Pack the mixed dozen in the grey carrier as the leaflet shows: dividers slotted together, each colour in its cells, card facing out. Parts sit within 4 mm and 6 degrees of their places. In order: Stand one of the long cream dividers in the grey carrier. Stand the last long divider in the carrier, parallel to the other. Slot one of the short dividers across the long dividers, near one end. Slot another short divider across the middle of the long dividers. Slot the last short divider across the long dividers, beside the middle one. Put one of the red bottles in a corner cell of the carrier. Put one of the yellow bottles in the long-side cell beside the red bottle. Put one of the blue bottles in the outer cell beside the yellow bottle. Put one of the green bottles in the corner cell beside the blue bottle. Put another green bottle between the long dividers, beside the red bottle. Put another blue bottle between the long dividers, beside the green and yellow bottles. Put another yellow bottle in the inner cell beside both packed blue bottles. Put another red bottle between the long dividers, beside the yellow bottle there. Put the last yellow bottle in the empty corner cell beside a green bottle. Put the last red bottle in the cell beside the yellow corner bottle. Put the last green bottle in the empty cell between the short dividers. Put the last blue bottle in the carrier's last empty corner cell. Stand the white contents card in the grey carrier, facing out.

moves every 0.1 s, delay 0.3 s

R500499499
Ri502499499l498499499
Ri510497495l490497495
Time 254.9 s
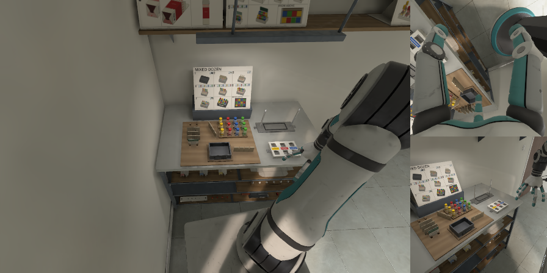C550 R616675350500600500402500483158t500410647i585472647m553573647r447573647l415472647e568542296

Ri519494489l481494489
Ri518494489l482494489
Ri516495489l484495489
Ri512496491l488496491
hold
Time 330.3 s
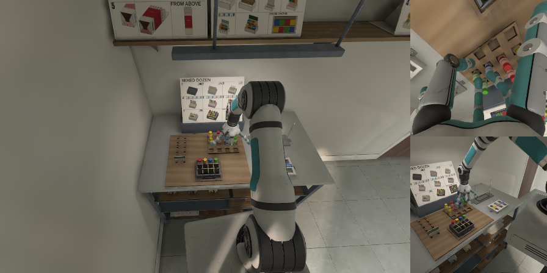C550 R542710419500600499495501600033t500476646i611464631m515520646r485520646l388463629e543580345

R510514511
R504510504
R501504500
hold
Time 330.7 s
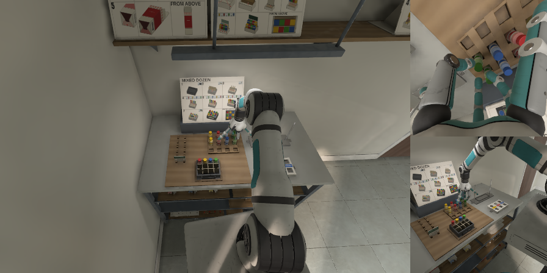C550 R551715431500600499495501600033t500476646i612464630m515520646r485520646l387463629e547592349

hold
hold
hold
hold
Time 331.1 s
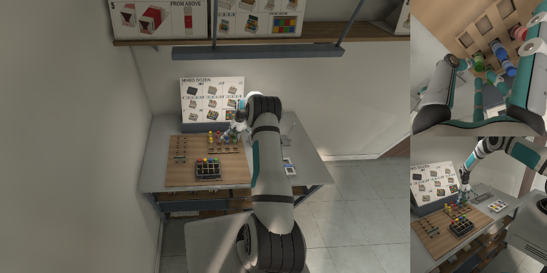C550 R552718431500600500495500600033t500476646i612464630m515520646r485520646l387463629e547593350

R499499498
hold
R500499499
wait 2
R501505499t500501500i501499499m499499500r501499500
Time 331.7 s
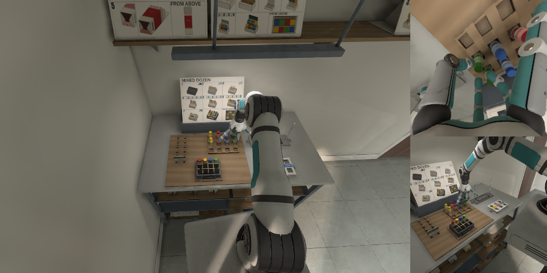C550 R552718431500600500495500600033t500476646i612464630m515520646r485520646l387463629e547593350

R501510500
R501509500t500504498i499500501m497496498r503496498l502501502
R500505500t500502500i501500499m499498500r501498500l501500500
Rt500503501m498497501r502497501l500500499
Rr502498501l499499499
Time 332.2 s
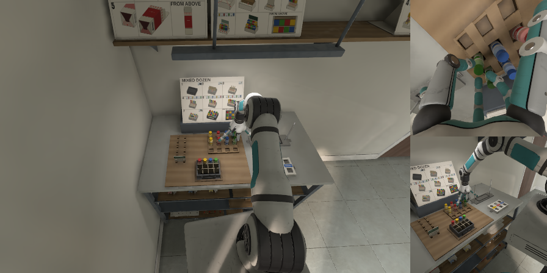C550 R552721431500600499495501600030t500477646i612463630m514519646r486519646l387463629e547596351

Rt500504500m497496500r503496500
Rt500505500m496495500r503495500
Rt500505500m496495500r503496500
R501493498t500502500m497495500r503496500
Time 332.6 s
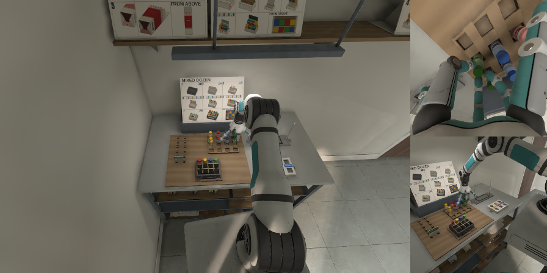C550 R552722432500600500495500600023t500480647i611464631m512516647r489516647l387463629e547596351

R500485498t500502499m499498499r502498499
R497474497t500506497i500500499m497496497r503496497l501501501
R494467493t500509495i497501503m495494495r505494495l505502504
R484470484t500510494i494502505r505493495l507503506
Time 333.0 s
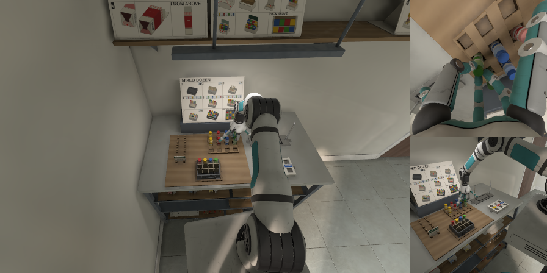C550 R552719431500600500495500600017t500482647i611464631m510513648r490513648l387463629e547594350

R473478475t500509495i494502505l506502505
R465483469i494502505l506502505
R463485466i494502504l506502505
R463487465i496501503l506502504
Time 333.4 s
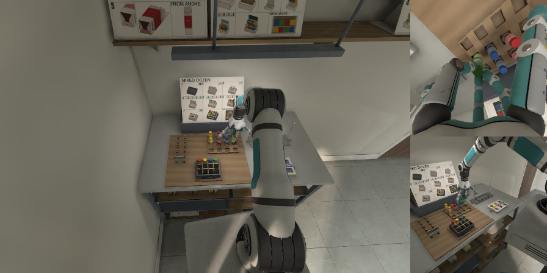C550 R544707425500600500495500600016t500484646i605466636m509512647r491513647l394465635e543581345

R463488465r504493496l506502504
R462489465
R462491465l506502503
R463493465
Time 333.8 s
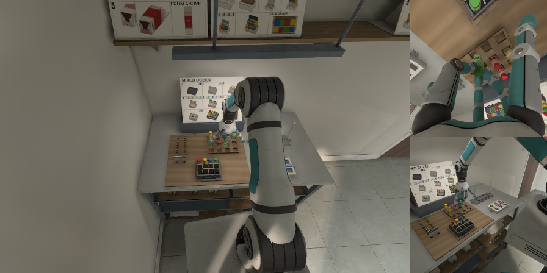C550 R528701410500600500495500600016t500484646i599468641m509512647r491513647l401468640e535568337

R463495465l505501503
R462497464l505502502
R462499464
R467507468
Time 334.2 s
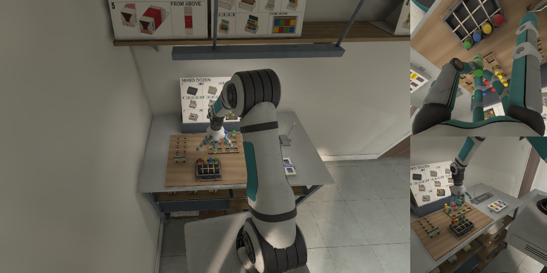C550 R511698395500600500495500600016t500484646i600468640m509512647r490513647l407470643e527560328

R473516474
R483519483
R492517491
R498510495
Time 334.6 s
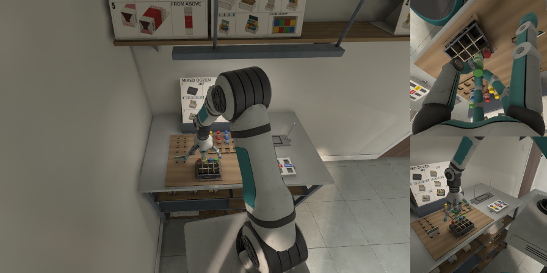C550 R496702381500600500495500600016t500484646i600468640m509512647r490513647l411471645e519558324

R500503498
hold
hold
hold
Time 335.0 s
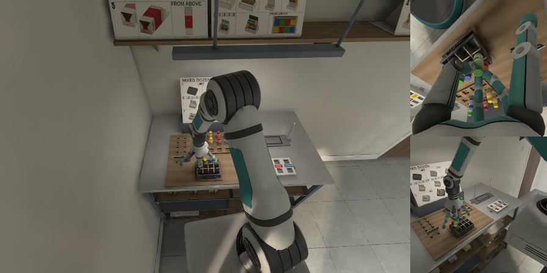C550 R493707379500600500495500600016t500484646i600468640m509512647r490513647l411471645e517560326

hold
hold
R502499499
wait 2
R502499500501500500500
R502501500
R501505499
R501510499
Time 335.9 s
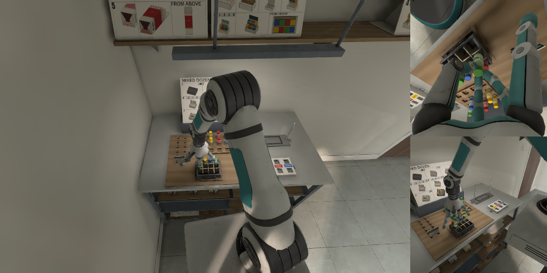C550 R493707379500600500495500600016t500484646i600468640m509512647r490513647l411471645e517560326

R501516499
R501521500
R501521500
R501518499t500506497m497495497r503495497
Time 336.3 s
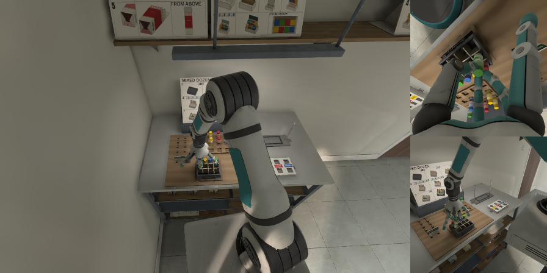C550 R494711379500600500495500600016t500484646i600468640m509512647r490513647l411471645e516563328

R502511499t500502499m499498499r501498499
R502505499t500499500m500501500r500501500
R501501499m500501500
Rm501501500r499501500
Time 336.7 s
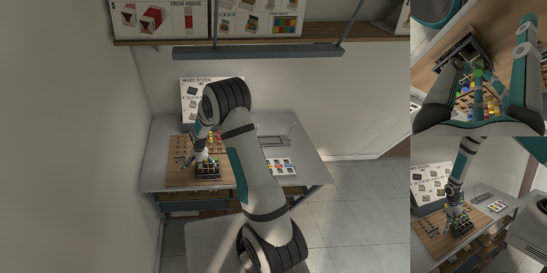C550 R494720379500600500495500600016t500483646i600468640m509512647r490513647l411471645e514569332

Rt500499500
Rt500497500i501500499m502503500r498503500l498499499
Rt500496500m502503500r498503500
Ri504499497m502503500l493498497
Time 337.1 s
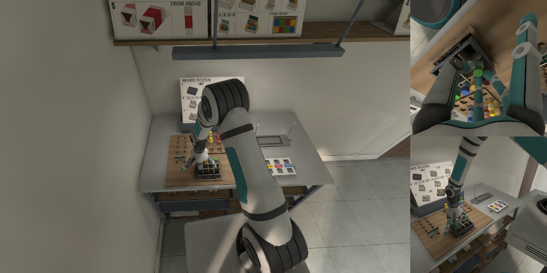C550 R494721379500600500495500600020t500482647i600468640m510514647r489514647l411471645e514569332

R501497499t500499500l490497495
R502491499t500501500i505498496l491497495
R503483501t500499500i504498497m502502500r499502500l489496493
R507477506t500497500i510497492m502503500r498503500l489496492
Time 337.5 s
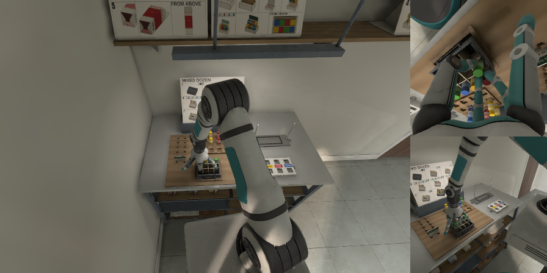C550 R494720379500600500495500600026t500478647i600468640m512517647r488517647l405469642e514569332

R513477513i509497493l490497492
R522483524i505498495l493498494
R530490532t500499500i504499496
R534494537i505499495
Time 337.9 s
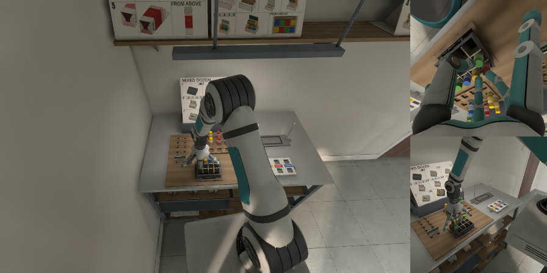C550 R496712382500600501495499600032t500476647i607465635m514519647r486519647l392465634e517564330

R534495537l499499499
R534497537
R534499537
R534501537
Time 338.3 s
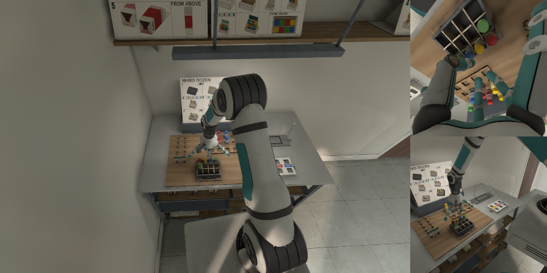C550 R510709398500600500495500600033t500475647i612464630m514520647r485520647l388464630e526567335

R534502537
R534504537
R533506536
R529510532
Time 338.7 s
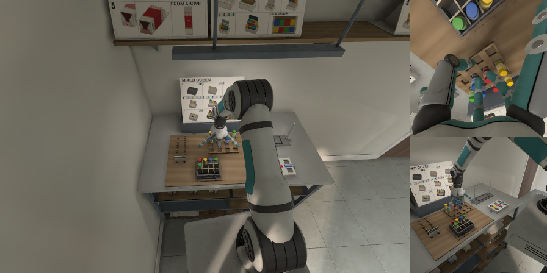C550 R524709415500600500495500600033t500475647i613464629m514520647r485520647l387463629e533576342

R523513525
R514514514
R507512506
R503506501
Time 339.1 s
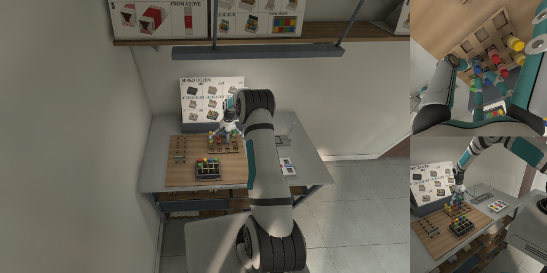C550 R537714429500600500495500600033t500475647i613464629m514520647r485520647l387463629e539588348

R501501499
hold
hold
hold
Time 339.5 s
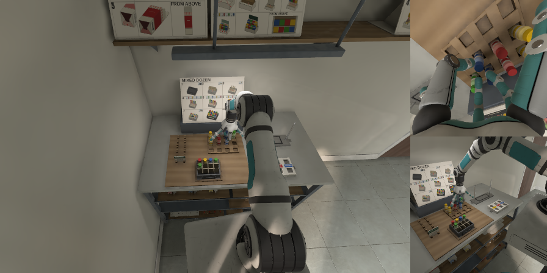C550 R539718431500600500495500600033t500475647i613464629m514520647r485520647l387463629e540592350

hold
R500499499
R499499499
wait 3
R501505498t500502500m499498500r501498500
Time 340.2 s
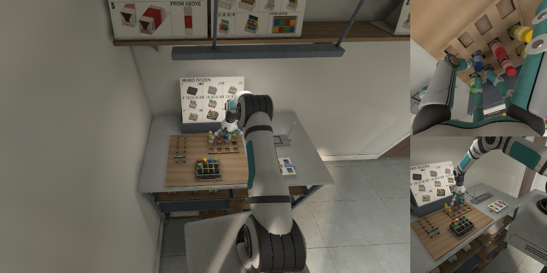C550 R538718431500600500495500600033t500475647i613464629m514520647r485520647l387463629e540592350

R501511498t500504498i499500501m498496498r503497498
R501510499t500501500i500499500m499498500r501498500
R500505500t500503500m497496500r503496500
R500501500500500500500t500503501
Rt500504501m497496500r503496500
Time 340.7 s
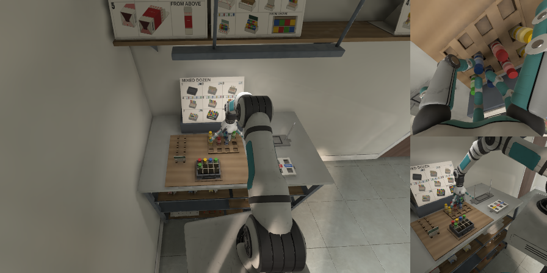C550 R538721431500600500495500600028t500478646i613464629m513518646r487518646l387463629e540595351

Rt500505500m496495499r503495499
Rt500505500r503495500
R501498499m497496500r503495500
R501492498t500503498i499501501m499498499r502498498
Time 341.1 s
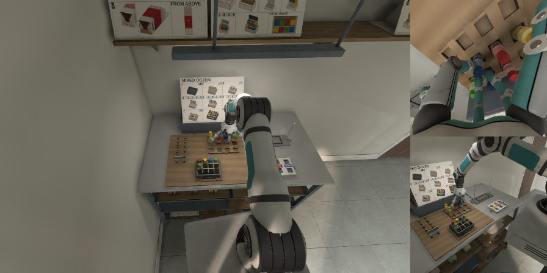C550 R538722431500600500495500600021t500481647i613463629m511514647r489515647l387463629e540595351

R500484498t500507496i496502504m497496497r504496496l502501502
R498473496t500510494i494502505m495494495r505494494l506502505
R495467490i494502505l507503506
R487469480i494502505l506502505
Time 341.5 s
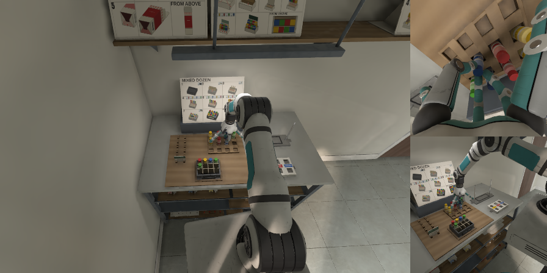C550 R538720430500600500495500600017t500482647i612463629m509512647r490513647l387463629e540593350

R479476470i494502505l506502505
R474481463t500507496i494502504m497495497r503494497l506502505
R473484460t500505497i494502504m497496497r503495498l506502504
R472486459t500506497i494502504
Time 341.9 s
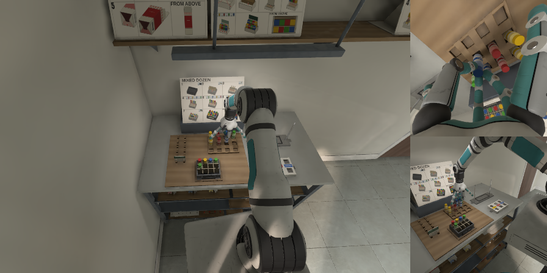C550 R534707424500600500495500600016t500483646i605466635m509512646r491513646l394466635e537578343

R472488459t500506497i493502504
R472490458i493502504l504501503
R472492458t500507497i493502504r504495497l506502503
R472495458i495502503m497495497l504501503
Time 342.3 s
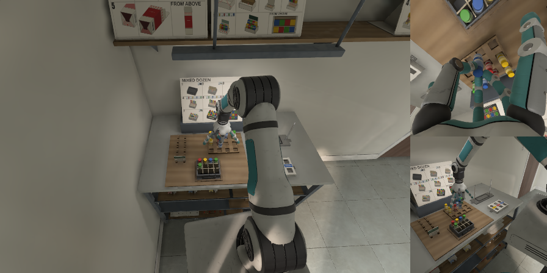C550 R521701407500600501495499600016t500483646i598468640m509512646r491513647l401468640e531565334

R473500460t500508496m496495497r504494496l501500500
R477509466i498501501l501500500
R483517474l499500499
R491519484m496494496r504493496l502501501
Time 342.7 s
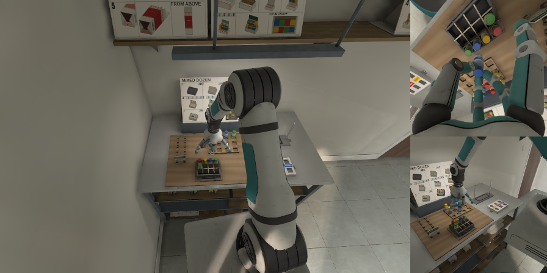C550 R509698389500600501495499600016t500483647i591470645m509512646r491513647l405469643e525557325

R496516491l503501501
R499508496
Rm496495497l503501501
hold
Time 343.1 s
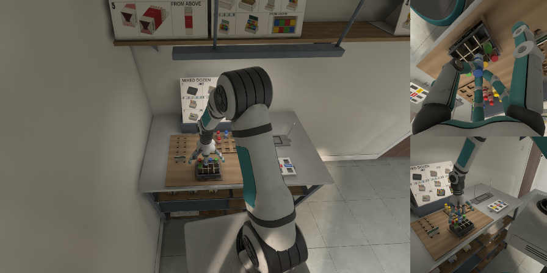C550 R502705380501600500495500600016t500483646i589471645m509512646r491513646l406469643e521559326

hold
hold
hold
R502500500
hold
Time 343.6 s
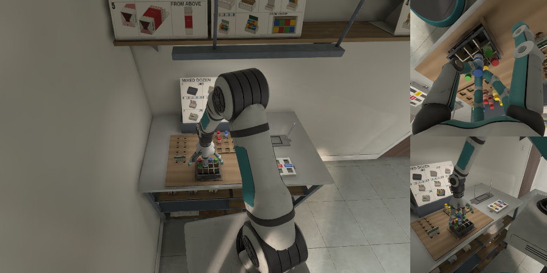C550 R501707379500600500495500600016t500483646i589471645m509512646r491513646l410471644e521559326

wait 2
R501500500499500500500
R501503501
R501506500
R501510499
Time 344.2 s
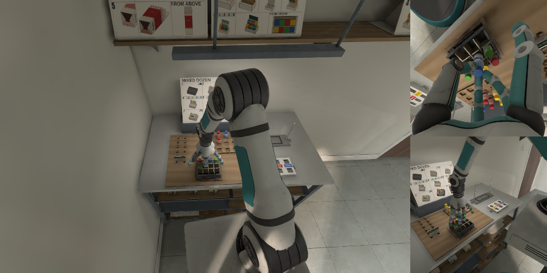C550 R502707379500600500495500600016t500483646i589471645m509512646r491513646l410471644e521559326

R501517499
R501522499
R501521499
R501517499t500506497m497496498r503495497l501500501
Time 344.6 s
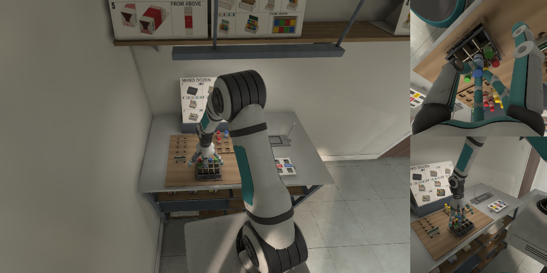C550 R502711380500600499495501600016t500483646i589471645m509512646r491513646l410471644e520563329

R501511499t500502499m499499499r501498499l501500500
R501505499t500499500m500501500r500501500l500500499
Rl499500500
Rt500499500m501501500r499501500l499500500
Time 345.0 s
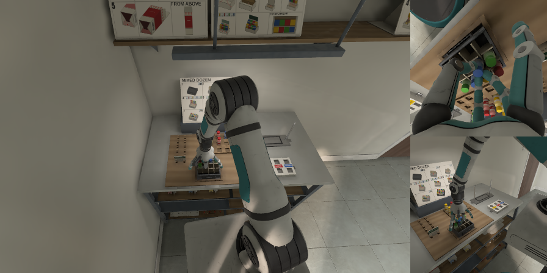C550 R502720379500600499495501600016t500483647i589471645m509512646r491513646l410471645e518568333

hold
Rt500497500m502502500r498502500
Rm502502500r498502500
hold
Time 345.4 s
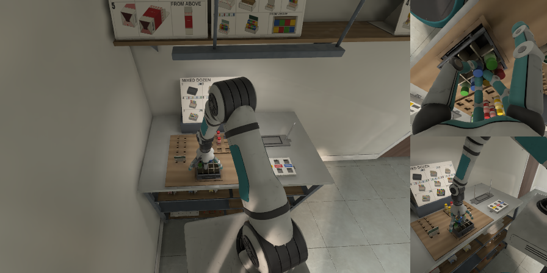C550 R501721380500600499495501600019t500481647i589471645m510514646r490514647l409471645e518569334

R501497499m501502500
R502490500
R502482504t500499500i503499499m502502500r499502500l497499498
R504476512t500497500i513496493m503504500r498504500l488496493
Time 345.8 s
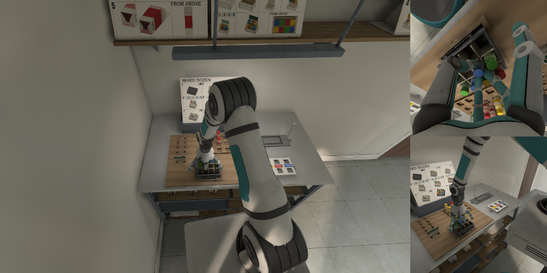C550 R501721380500600499495501600024t500479647i589471645m511515646r488516647l410471645e518568333

R506477523t500497500i514495491l485495491
R508484538i512496492l485495490
R510492547i510497492r499501500l489496491
R511496551i509497492l492498493
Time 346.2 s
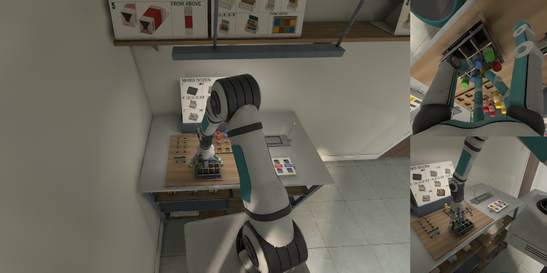C550 R502713384500600499495501600030t500477647i597469642m513518646r487518647l403468641e521565331

R511498551i507498494
R511501551l497499498
R511505549
R510510544i501500499
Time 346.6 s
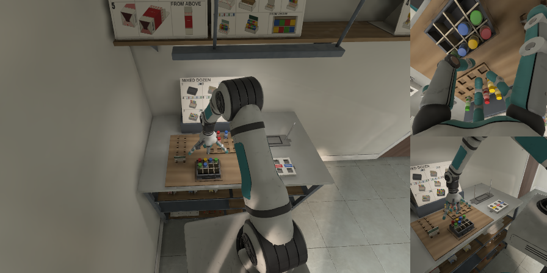C550 R506710405500600499495501600033t500476647i609465632m515520646r486520647l389464631e524574339

R508513535502500500500
R505515520
R503513508
hold
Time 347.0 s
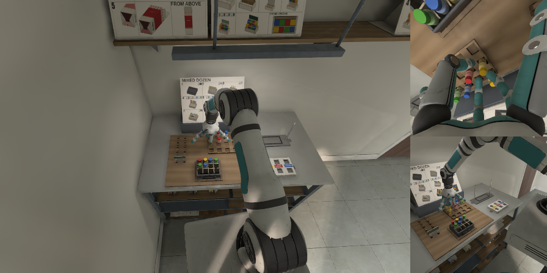C550 R510713425500600498495502600033t500476647i612464629m515520646r486520647l387463629e526590347

R501501499
hold
hold
hold
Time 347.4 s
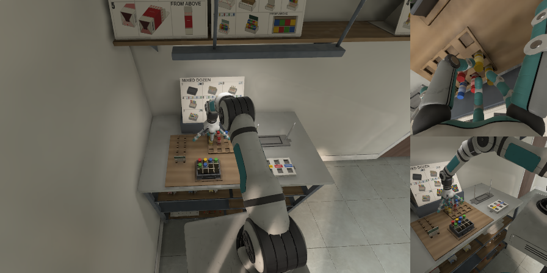C550 R511718429500600500495500600033t500476647i613464629m515520646r486520647l387463629e526594349

R501504499t500502500r501499500
R501509500t500504500m498497501r502497500
R501509500t500506500r503496500
R501505500t500506500m497496500r503496500
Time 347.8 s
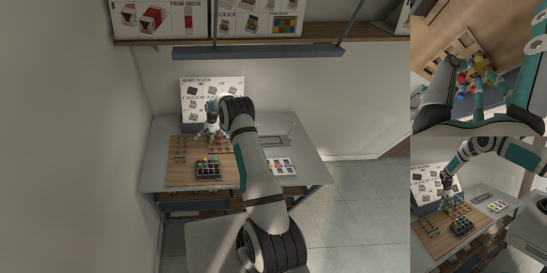C550 R511719429500600500495500600033t500476647i613464629m515520646r486520647l387463629e526594349

Rt500506500m496495500r503496500
Rt500506500m496495500r503496500
Rt500506500m497495500r503496500
Rt500502499m499498499r501499499
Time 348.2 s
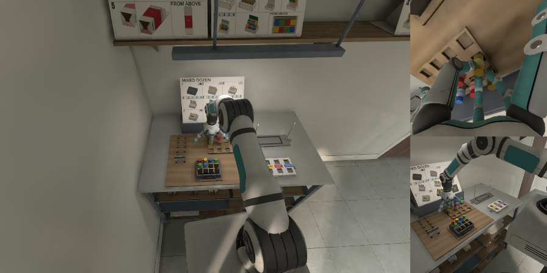C550 R511722430500600500495500600021t500483647i613464629m512516647r489516647l387463629e526597350

R501498499t500505497i499500501m497496497r503496497
R501492499t500508495i495501504m495493495r504494496l503501503
R501484498t500510494i494502505m494492495r505493496l506502505
R501473495i494502505l506502506
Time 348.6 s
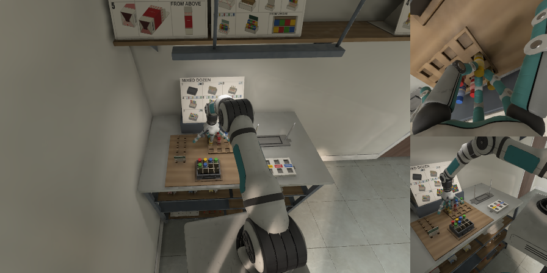C550 R511721430500600500495500600018t500485648i613464629m511514648r490514647l387463629e526597350

R500465490i494502505l506502505
R500468477i494502505l506502505
R500475463i494502504l506502505
R500479455i494502504l506502504
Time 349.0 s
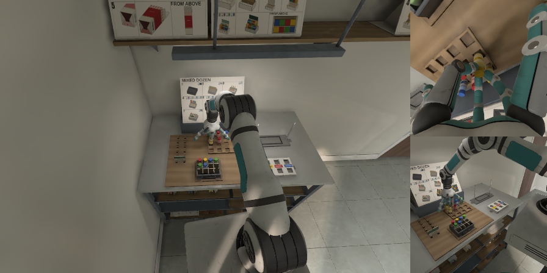C550 R511711427500600500495500600016t500486647i606466635m510514647r490514647l394465635e527587346

R500482452i494502504l503501502
R500486450i493502504
R500489450t500508496i493502504l503501502
R500492450i493502504
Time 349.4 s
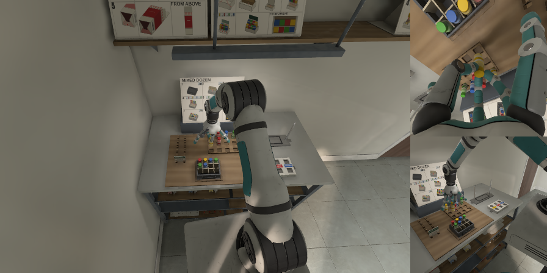C550 R510702410500600501495499600016t500486646i599468640m510514647r490514647l401468640e527569336

R500497452
R500507461
R500517473
R501519484
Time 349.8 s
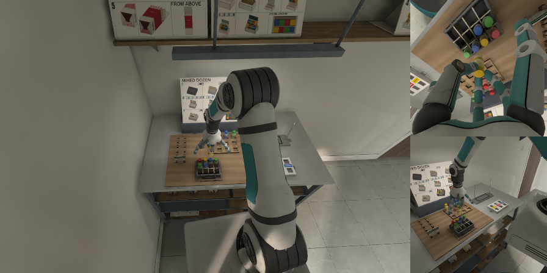C550 R510699388500600501495499600016t500486647i591470644m510514647r490514647l403468642e527557325

R501516492499500501500
R501508496
R502502498
hold
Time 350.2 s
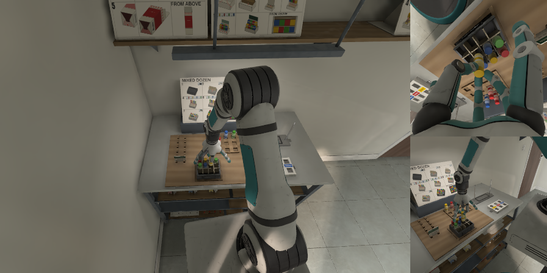C550 R510706380500600500495500600016t500486647i590471645m510514647r490514647l403469642e525558326

R501499499
hold
R501500499502500500500
R502502498504500501500i499500500r506494496
R502505497
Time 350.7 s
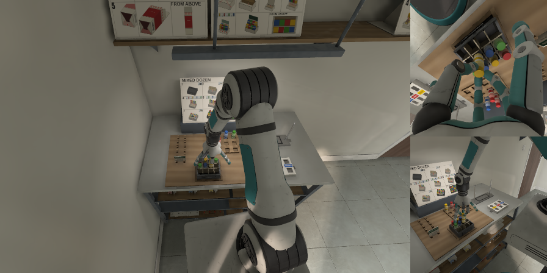C550 R510707380500600500495500600016t500486647i590471645m510514647r490514647l403469642e525558327

R502510498
R501517499
R501522500
R501521499
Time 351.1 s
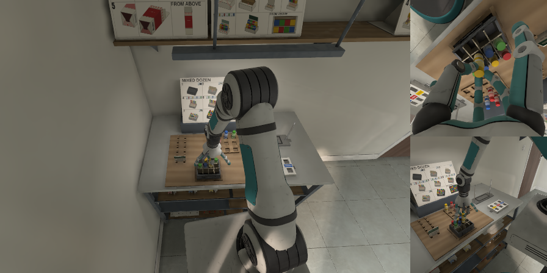C550 R510709379499600503495497600016t500486647i589471645m510514647r490514647l403469642e525559328

R501517499t500506497m496495497r504496497
R501511499t500502499m498498499r501498499
R501505499t500499500m500501500r500501500
R501501499r500501500
